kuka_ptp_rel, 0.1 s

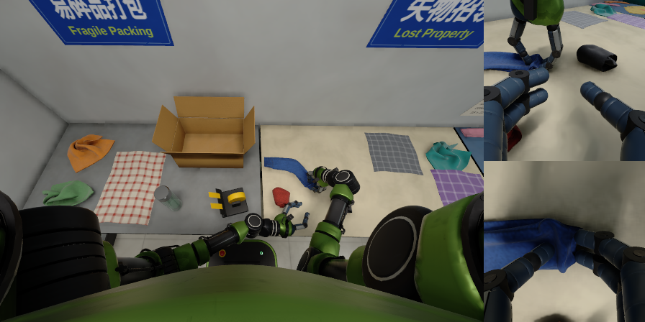R joints 32 -7 94 42 -68 108, 438 -349 819, 7 4 -100, -86 -51 -9, 20, tips 0 -19 146, 12 18 146, -12 18 146. L joints -62 -8 79 100 -33 -10, 292 -257 890, 58 -78 -24, -80 -59 0, 32, tips 0 25 146, 12 -24 147, -12 -24 147. Torso joints 726. Base. Head 0 62. Camera 95 -1 1713, 47 0 -88, 0 -100 0

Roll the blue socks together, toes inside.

R: PTP_REL {A1 -0.24, A2 0.08, A3 -0.13, A4 -0.04, A5 0.20, A6 0.15}
R: GRIP(11.6)
R: SET_thumb({thumb_x 0.0, thumb_y 1.3, thumb_z 0.0})
R: SET_index({index_x 0.0, index_y -1.6, index_z -0.2})
R: SET_middle({middle_x 0.0, middle_y -1.5, middle_z -0.2})
L: GRIP(32.5)
